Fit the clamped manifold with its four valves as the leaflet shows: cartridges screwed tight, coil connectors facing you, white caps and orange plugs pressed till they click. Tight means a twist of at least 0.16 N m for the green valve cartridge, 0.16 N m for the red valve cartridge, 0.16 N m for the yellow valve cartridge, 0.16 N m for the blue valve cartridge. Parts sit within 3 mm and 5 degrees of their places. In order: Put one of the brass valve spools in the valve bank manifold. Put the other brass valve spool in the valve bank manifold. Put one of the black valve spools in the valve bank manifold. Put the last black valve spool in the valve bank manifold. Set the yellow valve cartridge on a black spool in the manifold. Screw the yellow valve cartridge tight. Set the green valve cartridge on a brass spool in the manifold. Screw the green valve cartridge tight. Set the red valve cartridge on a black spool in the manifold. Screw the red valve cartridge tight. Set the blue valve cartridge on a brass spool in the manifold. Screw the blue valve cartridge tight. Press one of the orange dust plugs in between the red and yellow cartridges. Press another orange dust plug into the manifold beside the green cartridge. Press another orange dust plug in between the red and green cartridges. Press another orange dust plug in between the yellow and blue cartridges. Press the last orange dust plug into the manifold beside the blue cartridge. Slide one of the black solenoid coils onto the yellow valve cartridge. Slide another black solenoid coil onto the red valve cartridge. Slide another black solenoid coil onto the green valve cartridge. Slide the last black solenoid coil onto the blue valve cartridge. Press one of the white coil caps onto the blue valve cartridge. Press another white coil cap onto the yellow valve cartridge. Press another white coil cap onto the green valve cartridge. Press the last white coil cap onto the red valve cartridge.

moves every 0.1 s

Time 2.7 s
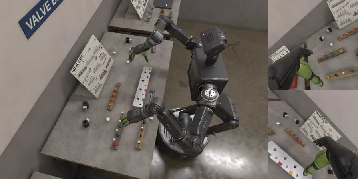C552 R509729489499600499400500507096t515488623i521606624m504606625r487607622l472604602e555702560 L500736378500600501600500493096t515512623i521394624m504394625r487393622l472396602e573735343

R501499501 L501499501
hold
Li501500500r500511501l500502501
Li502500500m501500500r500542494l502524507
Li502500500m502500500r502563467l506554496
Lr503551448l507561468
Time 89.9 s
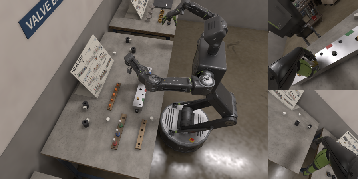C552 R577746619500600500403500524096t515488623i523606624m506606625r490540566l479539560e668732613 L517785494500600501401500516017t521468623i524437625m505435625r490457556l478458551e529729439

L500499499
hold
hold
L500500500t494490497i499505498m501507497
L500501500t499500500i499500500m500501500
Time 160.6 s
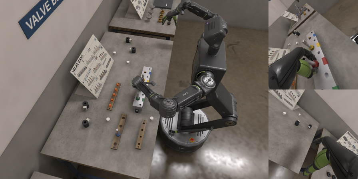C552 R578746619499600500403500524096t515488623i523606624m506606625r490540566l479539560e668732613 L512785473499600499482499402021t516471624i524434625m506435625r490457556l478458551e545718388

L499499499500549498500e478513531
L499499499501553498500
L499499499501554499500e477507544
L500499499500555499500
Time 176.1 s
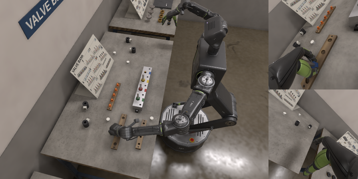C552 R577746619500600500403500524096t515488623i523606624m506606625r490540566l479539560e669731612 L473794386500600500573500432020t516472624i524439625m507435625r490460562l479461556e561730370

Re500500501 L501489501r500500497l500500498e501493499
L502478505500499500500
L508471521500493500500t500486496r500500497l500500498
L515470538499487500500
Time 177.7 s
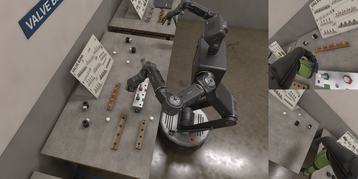C552 R577746619500600500403500524096t515488623i523606624m506606625r490540566l479539560e669731612 L499760455500600500596500529019t516471624i523439625m505435625r490458556l478458551e547706389

L520499553500475499500e468483567
L520499553501475499500t500481494r500499499e476481571
L521499553501476500500e488474574
L521499552500477500500e498472577
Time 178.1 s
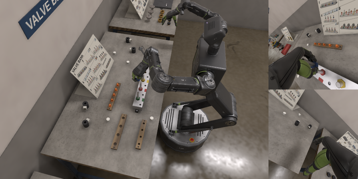C552 R577746619500600500403500524096t515488623i523606624m506606625r490540566l479539560e669731612 L508760479500600500578500563019t516471624i523439625m505436625r490457556l478458551e536697420

L521499552500477500500e502484574
L521500553501477500500e503498570
L520509551501479499500
L518518547500481499500e502526559
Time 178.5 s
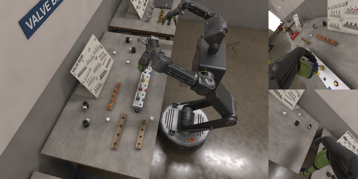C552 R577746619500600500403500524096t515488623i523606624m506606625r490540566l479539560e669731612 L516761502500600500552500585019t516471624i523439625m505436625r490457556l478458551e538695450

L516529540500483500500e498543548
L513534530501486500500e497548536
L508530518501491500500e499537523
L504520508501495500500t499481494
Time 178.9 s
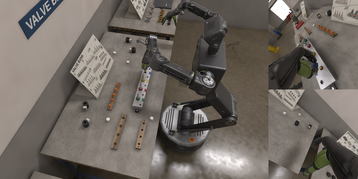C552 R577746619500600500403500524096t515488623i523606624m506606625r490540566l479539560e669731612 L522774516501600499533500594019t516471624i523439625m505436625r490457556l478458551e537713467

L502509502
hold
hold
hold
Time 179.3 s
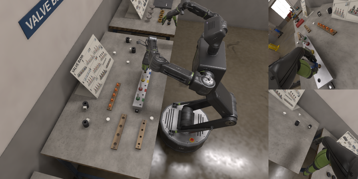C552 R577746619500600500403500524096t515488623i523606624m506606625r490540566l479539560e669731612 L522777517501600500532500595019t515471624i523440625m505436625r490457556l478458551e537715468

hold
hold
L501499498
L501499497
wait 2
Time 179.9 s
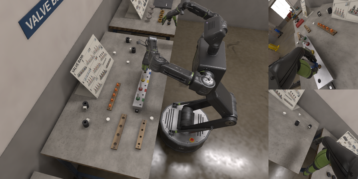C552 R577746619500600500403500524096t515488623i523606624m506606625r490540566l479539560e669731612 L522777517501600500532500595019t515471624i523440625m505436625r490457556l478458551e537715467

hold
L500499499
L499501500
L498503500
L498503500e500507503
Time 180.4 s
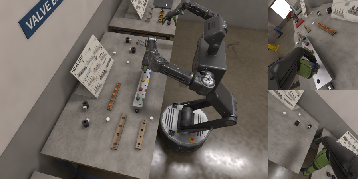C552 R577746619500600500403500524096t515488623i523606624m506606625r490540566l479539560e669731612 L521778517501600500532500595019t515471624i523440625m505436625r490457556l478458551e537715468

L499502499e499509502
L500501499e500506503
L501502498m500513494e500503501
L501503497500500501500e500503502
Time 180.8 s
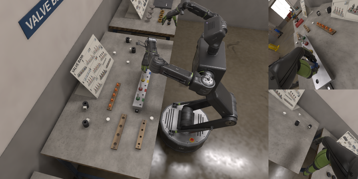C552 R577746619500600500403500524096t515488623i523606624m506606625r490540566l479539560e669731612 L521780517501600500532500595019t515471624i523440625m505436625r490457556l478458551e537718468

L501504498
L500504499
L500504500
L501504499
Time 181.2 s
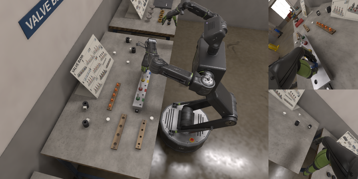C552 R577746619500600500403500524096t515488623i523606624m506606625r490540566l479539560e668732613 L521782517500600500532500595019t515471624i523440625m505436625r490457556l478458551e536719468

L502504498
L501504498
L500504499e500507503
L500502499e500506503
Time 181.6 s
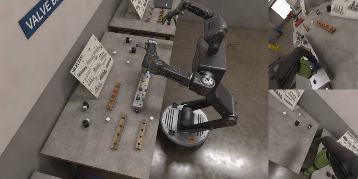C552 R577746619500600500403500524096t515488623i523606624m506606625r490540566l479539560e668732613 L521784517500600500532500595018t514471624i523440625m505436625r490457556l478458551e536721468

Le500503502
hold
hold
L500500500500521500500e497500493
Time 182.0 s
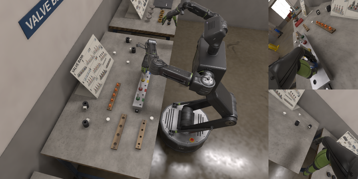C552 R577746619500600500403500524096t515488623i523606624m506606625r490540566l479539560e669731612 L521784517500600500535500594018t514472624i523440625m505436625r490457556l478458551e536722468

L500500500500542500500e492501481
L500500500501550500500e489504472
L500500500501551500500
L500499500500551501500
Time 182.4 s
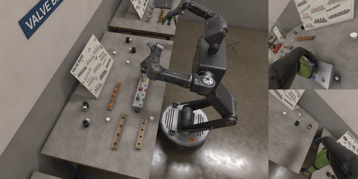C552 R577746619499600500403500524096t515488623i523606624m506606625r490540566l479539560e669731612 L522784518501600500590499545018t514472624i523441625m505437624r490457556l478458551e532722457

L500499500500552501500
L499499500500551500500e494491458
L499499499500551500500
L499499499500552501500e498497454
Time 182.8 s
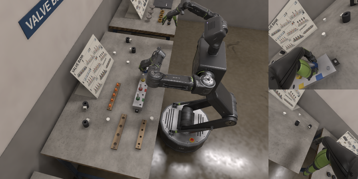C552 R578746619499600500403500524096t515488623i523606624m506606625r490540566l479539560e669731612 L523784518501600499595499470018t515473624i523442624m505437624r490457556l478458551e529719439

L499499498500551501500i499505498m500510496
L499499498501549501500e503498462
L498499498501546500500
L498499498500542500500
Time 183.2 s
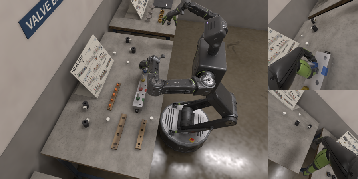C552 R578746619499600500403500524096t515488623i523606624m506606625r490540566l479539560e669731612 L524784517501600499552499415018t516473624i523441624m505438624r490457556l478458551e530718423

L498500498500537500500
L497499498501534500500
L497499498501533500500t497479493
L497499498501533500500e498529498
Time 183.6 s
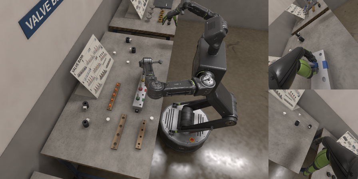C552 R578746619499600500403499524096t515488623i523606624m506606625r490540566l479539560e669731612 L524784517500600499504499400018t517472624i523441625m505437624r490457556l478458551e530720420

L497499498501533500500e498540502
L497499497501537500500e498543513
L497500497500544500500
L497500498500550499500
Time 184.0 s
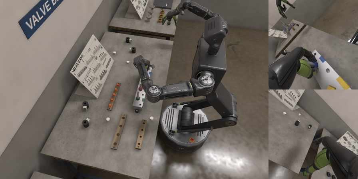C552 R578746619499600500403499524096t515488623i523606624m506606625r490540566l479539560e669731612 L524784516500600499447499415018t517471624i523439625m505436625r490457556l478458551e529736424

L497500498500552499500t495481494i499508498m500512495
L497500498500552499500e500498552
L497500499500552500500
L497500499500552500500e507489556
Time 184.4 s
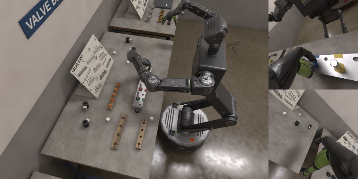C552 R577746619500600500403500524096t515488623i523606624m506606625r490540566l479539560e669731612 L523784516500600500403500477018t516470624i524440625m506435625r490457556l478458551e530737445

L498500499500551500500
L498500500500551500500e514486549
L499500500500552500500e514481547
L499499500500541500500
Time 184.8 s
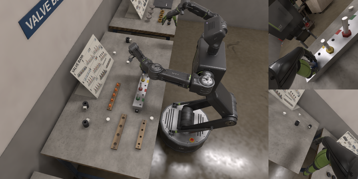C552 R577746619500600500403500524096t515488623i523606624m506606625r490540566l479539560e668732612 L522784515500600500413500549018t514471624i524440625m506435625r490457556l478458551e535730465

L500499500499519500500
hold
L501499500500501500500
hold
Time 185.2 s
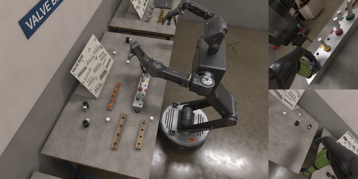C552 R577746619500600500403500524096t515488623i523606624m506606625r490540566l479539560e668732613 L522784515501600500418501557018t514471624i523441625m506435625r490457556l478458551e536729469

hold
L501500500500498501500t500491498i499503499m500507498
L501500500500496501500t499500500i500501500m500501500
Lt500502500i500498500m500498500
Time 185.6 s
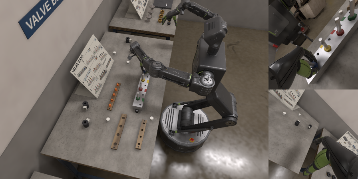C552 R577746619500600500403500524096t515488623i523606624m506606625r490540566l479539560e668732613 L522784515500600499416500555020t513472624i524440625m506434625r490457556l478458551e536728468

L501500500501495500500t500504500i500496500m500496500
L501500500501476500500t501508500i500487500m500492500r500501502l500501501e493501487
L501499500500456500500i500486500m500492500r500502506l501502505
L500498499500447500500t501504500i499488499m500496500r500501504l500501504e486503456
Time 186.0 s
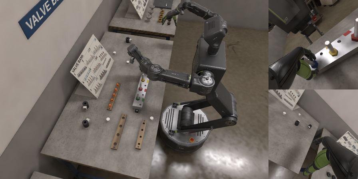C552 R577746620500600500403500524096t515488623i523606624m506606625r490540566l479539560e669731612 L522785516500600500401500513038t514479624i524426625m506426625r490459559l479460554e533729461

L500499498500445500500i500497500m501500500r500503504l501502504
L500498498501445500500i500502500r500501505l500501504e489498443
L501498499501445500500
L501498499501444500500l500499503e498491445
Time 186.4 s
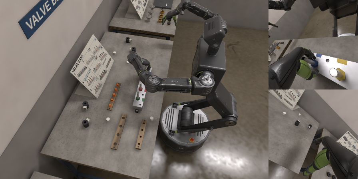C552 R577746619500600500403500524096t515488623i523606624m506606625r490540566l479539560e669732612 L522785516500600499423499436038t514480624i524426625m507427625r490460565l478461558e529729438

L501498499501446500500r500500502l500500502
L501498499501452500500e504477465
L501499500501456500500e506465478
L501499500501461501500
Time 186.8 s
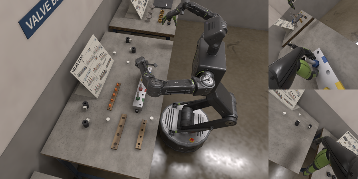C552 R577746619500600500403500524096t515488623i523606624m506606625r490540566l479539560e669731612 L522785516500600499484499401038t514480624i524427625m507427625r490460566l478461560e530719423

L501498500501468501500
L501498499500473500500e508461509
L501499499500476500500
L501499499500476500500e507474512
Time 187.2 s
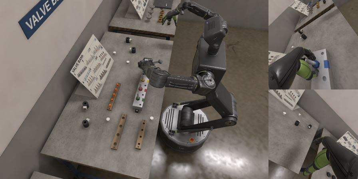C552 R577746619500600500403500524096t515488623i523606624m506606625r490540566l479539560e669731612 L522784516500600499523499403038t514480624i524427625m507427625r490460566l478461560e534702425

L501499499500474500500e501496504
L500499499501471500500e496513499
L499498499501469500500e493522500
L499498500501467500500e492524506
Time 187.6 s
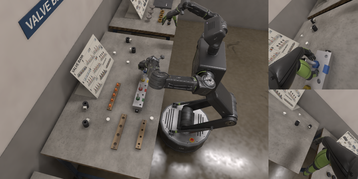C552 R577746619500600500403500524096t515488623i523606624m506606625r490540566l479539560e669731612 L522784516501600499562499422038t515480624i524427625m507427625r490460566l478461560e533705426

L499498500501458501500
L500499500500449500500e495512536
L502499501500445500500
L502500500500445500500
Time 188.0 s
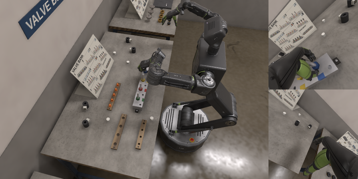C552 R577746619500600500403500524096t515488623i523606624m506606625r490540566l479539560e669731612 L522784517501600500599499485038t515480624i524427625m507427625r490460566l478461560e530711438

L502500499500445500500e505506550
L502500499499445499500
L502499499499445499500
L502500499499445499500e507527536
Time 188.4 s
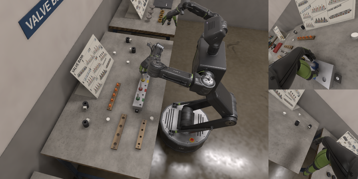C552 R577746619500600500403500524096t515488623i523606624m506606625r490540566l479539560e669731612 L522784517500600500578500562038t515480624i524427625m507427625r490460566l478461560e533716457

L502500499499445500500
L502501499499450500500
L501500499500471500500
hold
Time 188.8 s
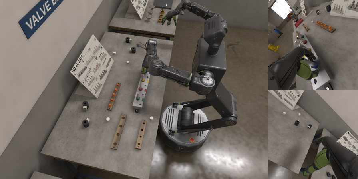C552 R577746620500600500403500524096t515488623i523606624m506606625r490540566l479539560e669731612 L522784517500600500531500595038t515480624i524427625m507427625r490460566l478461560e536724467

L501499499500499500500
L501499499
hold
Lt500496500i500504500m500505500
L501499499500503500500
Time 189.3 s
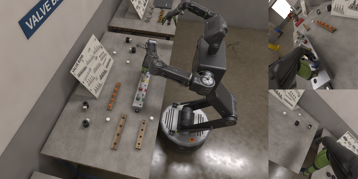C552 R577746619500600500403500524096t515488623i523606624m506606625r490540566l479539560e669731612 L522784517500600499531500595036t515479624i524428625m507428625r490460566l478461560e536723468

L501500498500504500500t500496500i500504500m500505500
Lt500497500i500504500m500505500
L500500499501501500500t500497500i500504500m500505500
Lt500497500i500504500m500505500
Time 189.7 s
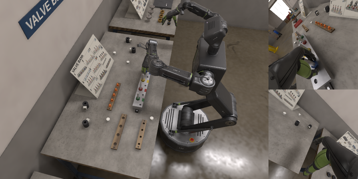C552 R577746619500600500403500524096t515488623i523606624m506606625r490540566l479539560e669731612 L522785517500600500535500594026t515475624i524433625m507434626r490460566l478461560e536723467

Lt500496500i500504500m500501499
Lt500501500i500504500m500500499
L501499499500505500500t501500500i500499500m500502499
L500499499500525500500t501493498i499502499m499506498r500500499l501499499
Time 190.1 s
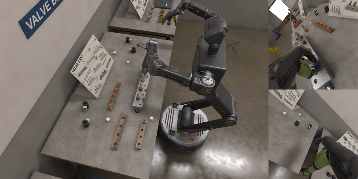C552 R577746619500600500403500524096t515488623i523606624m506606625r490540566l479539560e669731612 L522785517500600500538500593025t515475624i524435626m507434625r490460566l478461560e536723467

L500499499500545500500t501487497i499505498m499508498r500500497l501500497
L500498499500553501500l501500497
L500498499501554501500t500486497i500505499m500508498r500500497l501500497
L499498499500554500500t500485496i499505499m500508497r500500497l501500497
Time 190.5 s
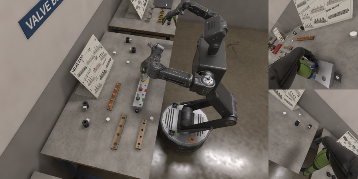C552 R577746619500600500403500524096t515488623i523606624m506606625r490540566l479539560e669731612 L522785517500600500590500543022t516473624i524437625m506436625r490460563l479461557e532718455

L499498499500555500500t500483495m500509496r500500497
L498498498500555500500r500500497l500500498
L498498498500554500500m500508497r500500497l500500498e498497451
L497498498500554501500l500499498
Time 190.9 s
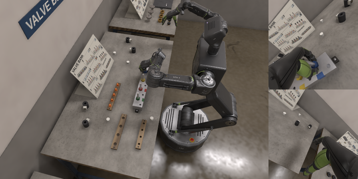C552 R577746619500600500403500524096t515488623i523606624m506606625r490540566l479539560e669731612 L523785517501600499593499462021t516473624i523438625m506437625r491460559l479461554e530716435

L497498498501553501500e503499459
L496499498501545500500i500505498r499499499l500499499
L496499498500537499500
L496499499500534499500
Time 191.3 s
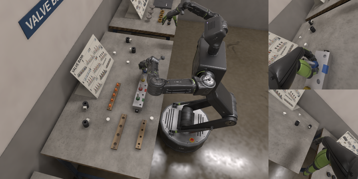C552 R578746619499600500403500524096t515488623i523606624m506606625r490540566l479539560e669731612 L523785517500600499547499412021t517473624i524437625m506436625r490460558l479460552e531715422

L496499499500533500500t497483496r500499499l500499499
L496498499501532500500
L496498499501531499500e497525500
L496499499500532499500t497483495r500499499l500499499
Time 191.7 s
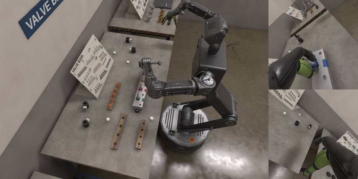C552 R578746619499600500403500524096t515488623i523606624m506606625r490540566l479539560e669731612 L523785517500600499500499400021t517473625i524437624m506436625r490459557l478459551e530720420

L496499499500536499500
L496499499501540499500
L497499500500545499500t496485495m500509496r499498499
L497499500500550499500e497513546
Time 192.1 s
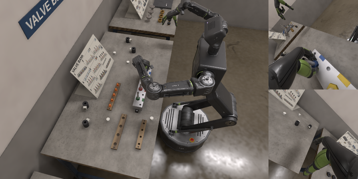C552 R578746619499600500403499524096t515488623i523606624m506606625r490540566l479539560e669731612 L523785516499600499443499418021t517471624i525436625m506435626r490458556l478458551e529731428

L498499500500554499500
L498499500500555499500e504502560
Re500503500 L499499500499555499500
L500499500499554499500
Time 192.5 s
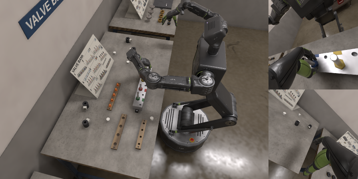C552 R577746619499600500403500524096t515488623i523606624m506606625r490540566l479539560e669731612 L522785516500600500401500485021t516471624i525436625m506434626r489457555l478458551e530733451

L500499500499555499500e517494557
L501498500499554500500e517487547
L501498500499538500500
L501498500499517499500
